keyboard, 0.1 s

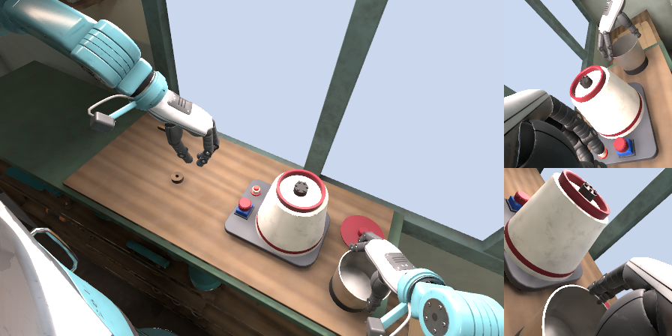R 248 546 207, 0 100 10, -5 -10 99, 96, tips 15 -10 124, 21 103 125, 4 101 126. L -81 421 375, 0 100 0, -100 0 -5, 6, tips 15 -36 124, 24 -58 125, 6 -57 125. Base. Camera 657, 5 76 64, 100 -7 0

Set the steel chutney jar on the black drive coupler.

R> d1 r2 x14
